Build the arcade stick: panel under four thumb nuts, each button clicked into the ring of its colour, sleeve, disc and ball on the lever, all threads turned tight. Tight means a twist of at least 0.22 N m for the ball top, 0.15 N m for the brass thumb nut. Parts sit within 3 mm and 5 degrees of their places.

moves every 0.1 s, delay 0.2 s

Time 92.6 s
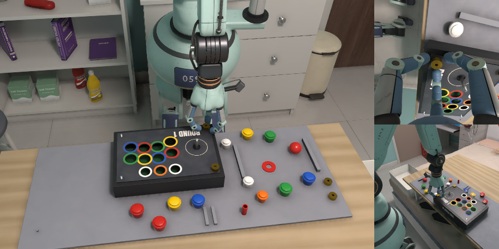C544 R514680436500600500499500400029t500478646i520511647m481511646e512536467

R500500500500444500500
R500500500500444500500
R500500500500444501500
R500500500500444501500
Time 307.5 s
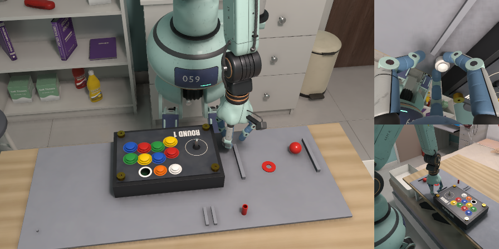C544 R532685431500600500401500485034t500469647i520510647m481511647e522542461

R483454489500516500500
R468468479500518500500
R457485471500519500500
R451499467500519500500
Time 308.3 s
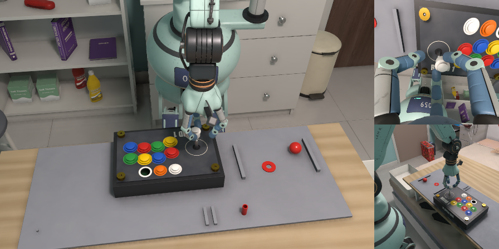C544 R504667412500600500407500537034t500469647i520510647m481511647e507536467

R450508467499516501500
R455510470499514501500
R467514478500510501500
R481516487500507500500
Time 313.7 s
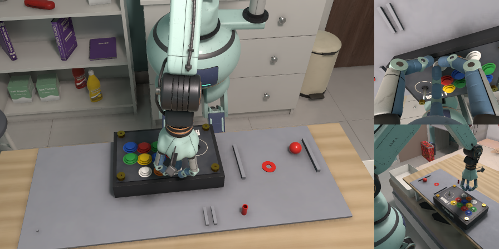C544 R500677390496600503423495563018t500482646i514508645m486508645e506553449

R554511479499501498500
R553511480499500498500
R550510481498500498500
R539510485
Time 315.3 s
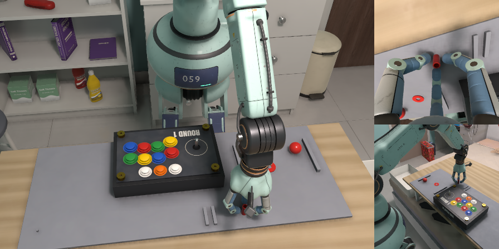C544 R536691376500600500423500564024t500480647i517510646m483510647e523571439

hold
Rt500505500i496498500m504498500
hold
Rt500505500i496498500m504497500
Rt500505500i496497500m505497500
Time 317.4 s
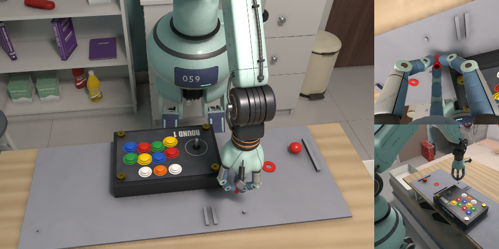C544 R528676387500600499424501565009t500488647i511506646m489506646e518553450

R469480546
R470481544
R472483542501501500500
R478490534
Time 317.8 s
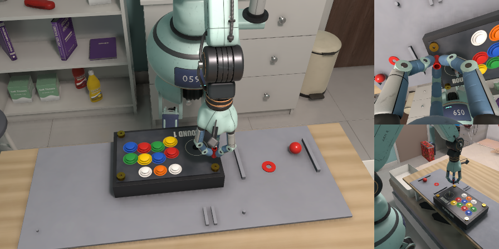C544 R515667407500600499424501565009t500488647i511506646m489506646e511538464

R484495524
R492499511
R498500503
hold
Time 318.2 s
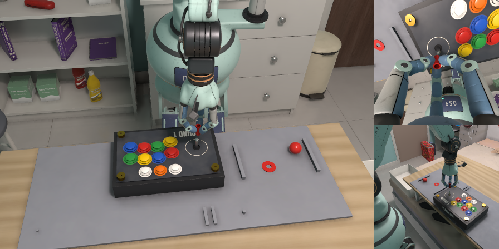C544 R508664418500600499424501565009t500488647i511506646m489506646e508533472

Rm507495496
R500501500
R499507500500500501500
R499514500
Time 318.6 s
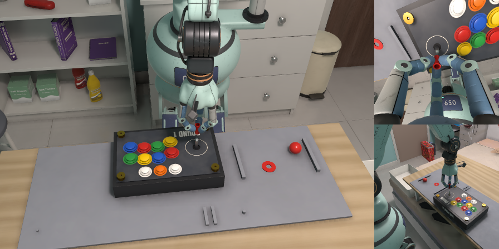C544 R508664418500600500424500565009t500488647i511506646m489506646e508533472

R500517500
R500518500499500500500
R500518500
R500518500
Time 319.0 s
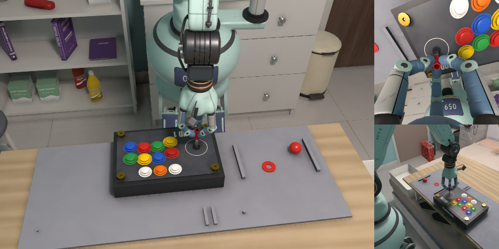C544 R507670418499600500424500565009t500488647i511506646m489506646e508535468

R500516500
R500515500
R500510500
hold
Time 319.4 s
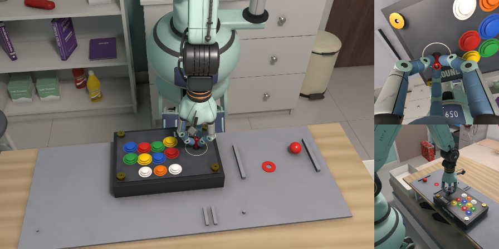C544 R507678418499600499424500565009t500488646i511507646m489506646e508540462

hold
Rt500505498i494496497m506497498
R500499500t500502499i498499499m502499499
R500494500t500499500i501501500m499500500
R500487500t500497500i503502500m497501500
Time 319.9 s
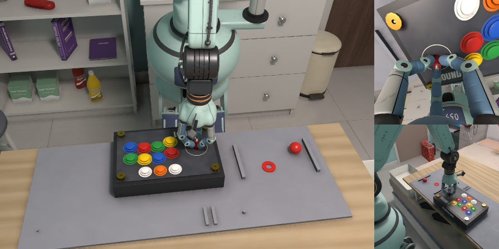C544 R507679418499600499424500565009t500488647i511507646m489506647e508540461

R500480500t500495500i504502500m496502500
R500477500t500489500i509505500m491505500
R500485500501500500500t500492500i507503500m493504500
R500495500502500499500
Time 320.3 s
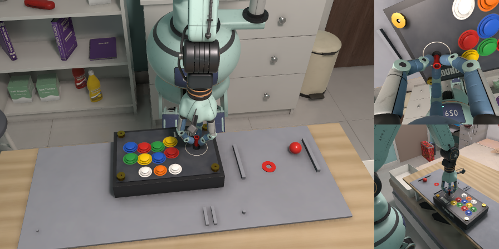C544 R507672418499600499424500565017t500484647i514508646m486508647e508536467

Rm499501500
Rm500501500
hold
hold
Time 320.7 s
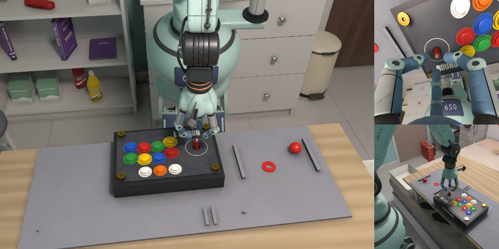C544 R507670418500600500424500565030t500477647i520511646m480511647e508536468

Rt500497501i502502501m497502501
Rt500483505i514509505m485508505
Rt500464505i533519505m467519505
Rt500453501i544525500m456525500
Rt500459495i538522495m462522495
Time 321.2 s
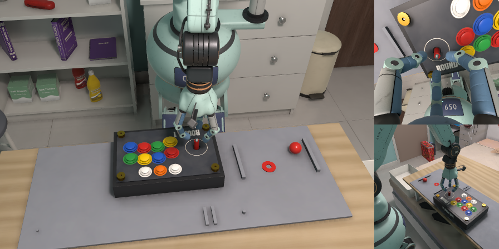C544 R507670418500600500424500565061t500461651i533519651m467519652e508536467

Rt500473494
hold
hold
hold
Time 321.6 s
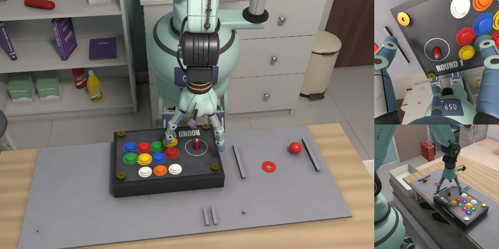C544 R507670418500600500424500565142t500419647i570540647m430540647e508536467

hold
Rt500501500
R502499500t500513500i489494500m510494500
R505497499t500513500
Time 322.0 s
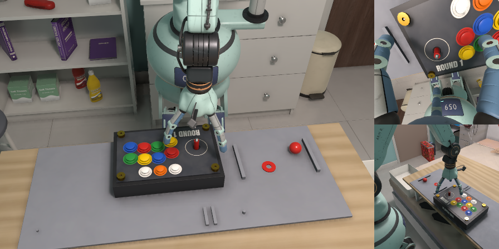C544 R507670418500600500424500565142t500417646i571541646m429541647e508536467

R510498498t500511500i490494500m509495500
R515501498t500507500i490494500m509495499
R519505498t500506500i490494500m509495500
R522507497t500505500i490494500m509495500
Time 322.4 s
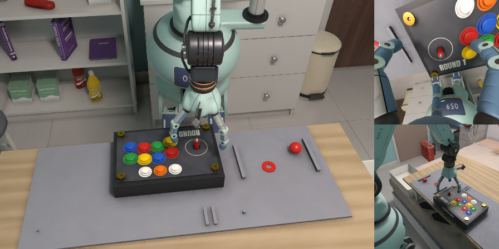C544 R512669418500600500424500565120t500432647i558534647m441534647e510536467

R525509497t500506500i490494500m510494500
R526510497t500507500i490494500m510494500
R527510497t500508500i490494500m510494500
R527510497t500508500i490494496m510494499
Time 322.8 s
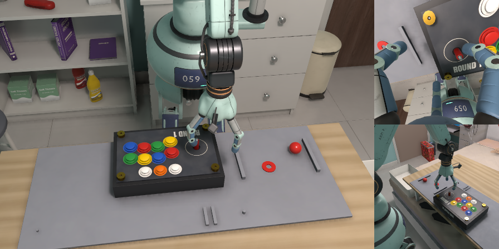C544 R522673416500600501424499565096t500440647i545526647m453527647e515538464

R527510497t500508500i490494492m510494495
R527511497t500509500i489494488m510494491
R526510497499501500500t500508500i495497494m511494487
R526510497t500512494i496498494m504498494
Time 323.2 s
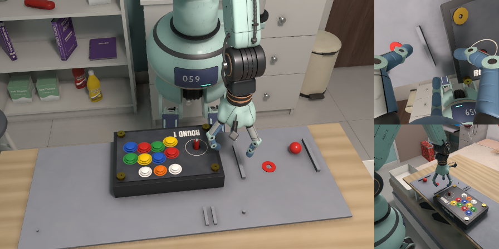C544 R533677415500600501424499565069t500450647i532518639m466520642e521542461

R527510497t500512490i498499496m503498494
R526510497500500499500t500512488m501499497
R526511497t500510494i496498498m505497497
R525512497t500512498i486492493m514492492
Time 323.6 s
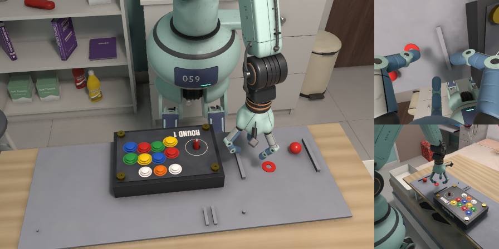C544 R543681414499600500425499566052t500463640i528516633m471516634e526545458

R523514497t500499502i500499500m500501500
R520515498t500499497i502501501m498502501
R515516498t500496497i507504503m493504503
R509515499
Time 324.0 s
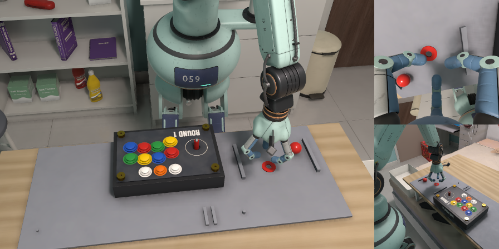C544 R555688412500600500425500566041t500469636i523513631m476514631e534552454

R504513500t500499499m498501501
R502511500
R501507500
R500503500
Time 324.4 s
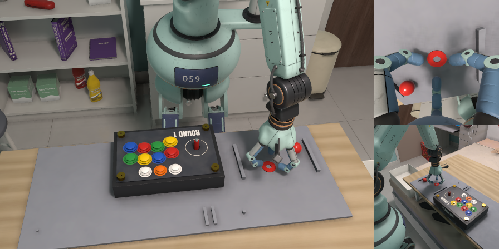C544 R557694412500600500425500566046t500469633i527515632m473516633e536556452

hold
hold
R499507500
R499514500
R499511499
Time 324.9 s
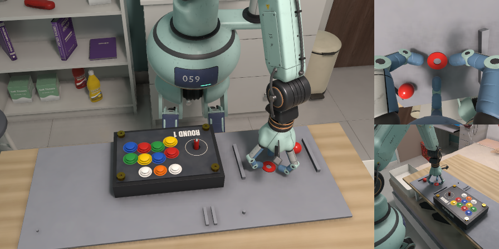C544 R557695412500600500425500566047t500468633i527515632m473516633e536558451

hold
hold
Rt500504500i496498500m504498500
hold
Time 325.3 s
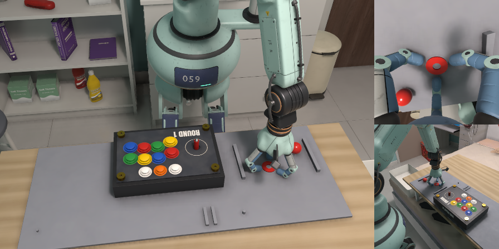C544 R557698412500600500425500566047t500468633i527515632m472516632e537560450

hold
Rt500506500i496498500m504498500
Ri496498500m504498500
Rt500505500i496498500
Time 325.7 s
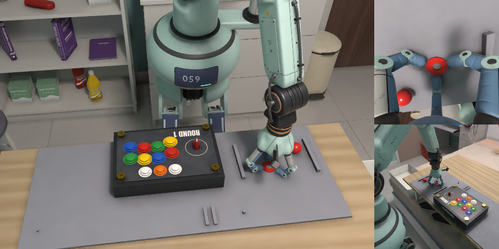C544 R557698412500600500425500566038t500473633i523513632m476514632e537560450

Rt500503500i496497500m504498500
Rt500503500i496497500m504498500
Rt500499500i499499500m501499500
Rt500501498i496498498m504498498
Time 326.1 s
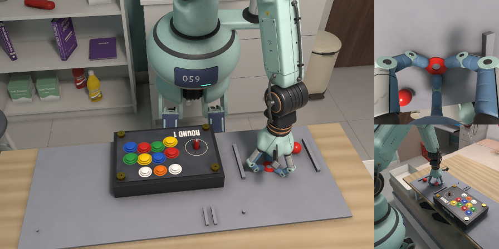C544 R557698412500600500425500566031t500477633i520511633m479512633e537559450

Ri496498497m504497497
Rt500502498
Rm504498498
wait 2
R495490501500498500500
R487478502500494500500
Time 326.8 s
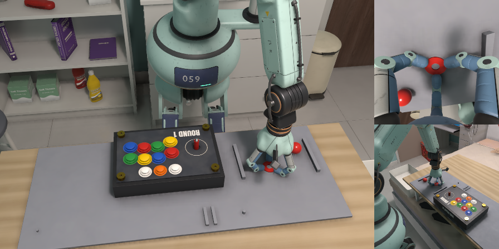C544 R557698412500600500425500566031t500476632i519511632m479512632e537560450

R472473503500491500500
R458474505500490500500
R450475506501489500500
R449476506501488501500
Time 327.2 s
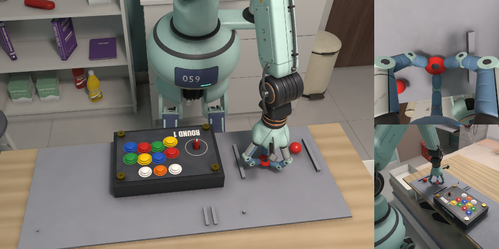C544 R548689413500600500419500558031t500476632i519511632m479512632e529550454

R448476506500488501500
R448477507500488501500i497498499m503497498
R449479507500489500500
R453483506501490500500
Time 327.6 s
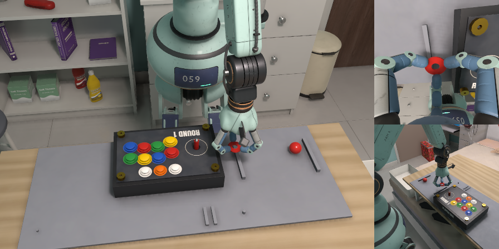C544 R526679416500600500410500543031t500476632i519511632m479512632e516541461

R464494504501492501500
R478504502500494501500
R490506501500497501500
hold
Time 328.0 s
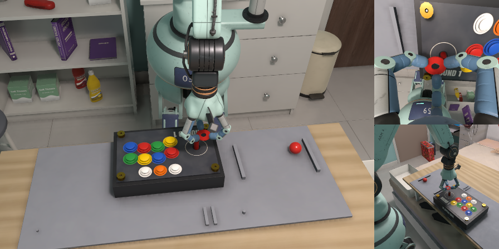C544 R509674418501600500405501531031t500476632i519511632m479512632e508538464

hold
hold
R500505499i498498498m503496498
R500509499
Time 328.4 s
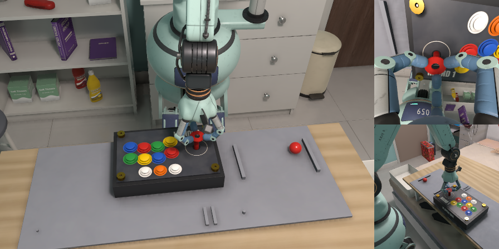C544 R507675418500600500404500529031t500476632i519511632m479512632e508538464

R499510499
R500509499
R500505500
hold
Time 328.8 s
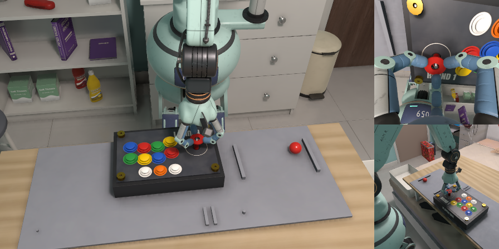C544 R507678418500600500404500530031t500475632i519511632m479511632e508541461

R500502500
hold
hold
R499502500i499498500
hold
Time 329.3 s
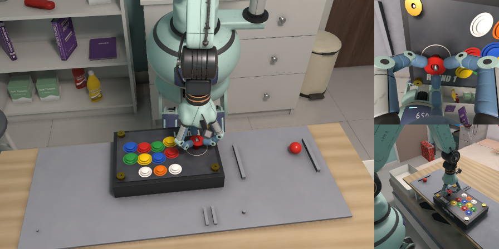C544 R507679418500600500404500530031t500475632i519510631m479511632e508541461

R498502501
hold
hold
hold
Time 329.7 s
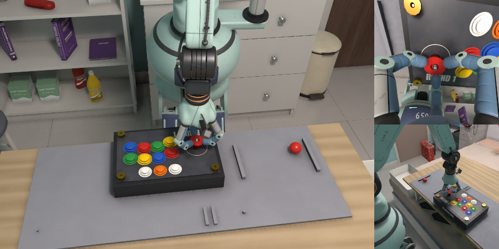C544 R506679418500600500404500530031t500475632i519510631m480511631e508541461

R500500500
hold
R500501500
R500506500
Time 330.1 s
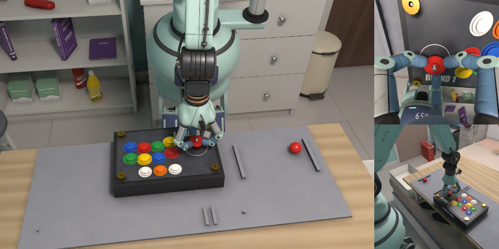C544 R506679418500600500404500530031t500475632i519510632m480511632e508541461

R500511500
R500513500
R500512500
R500507500
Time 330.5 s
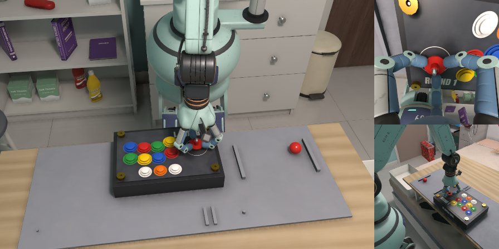C544 R506683418500600500404500530031t500475632i519510632m480511632e508543458

hold
hold
hold
hold
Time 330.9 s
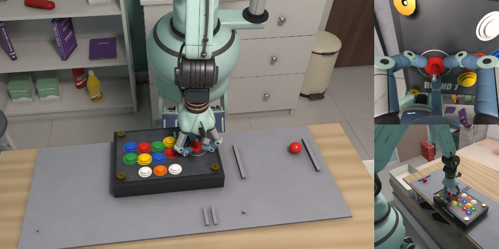C544 R506685418500600500404500530031t500475632i520510632m480511632e508544457

hold
hold
R500501500
hold
hold
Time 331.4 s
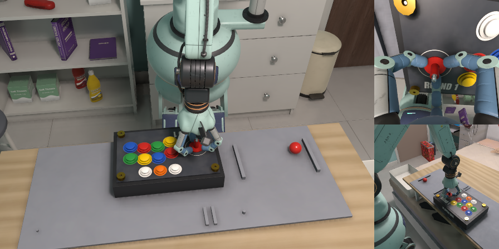C544 R506685418500600500404500530031t500475632i520510632m480511632e508544457

hold
hold
hold
hold
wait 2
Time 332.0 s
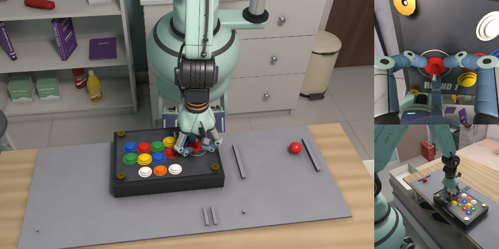C544 R506685418500600500404500530031t500475632i520510632m480511632e508544457

hold
hold
hold
hold
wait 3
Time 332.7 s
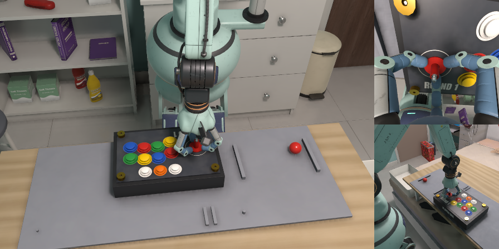C544 R506685418500600500404500530031t500475632i520510632m480511632e508544457

Rt500504499i498500500m502497498
hold
hold
hold
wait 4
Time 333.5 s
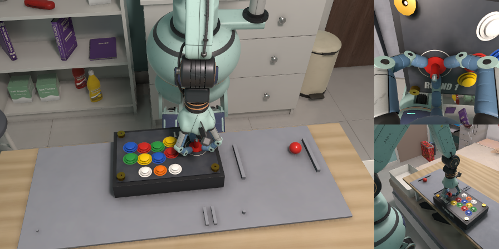C544 R507685418500600500404500530031t500475632i519511632m479511632e508544457

hold
hold
hold
Rt500503499i499498500
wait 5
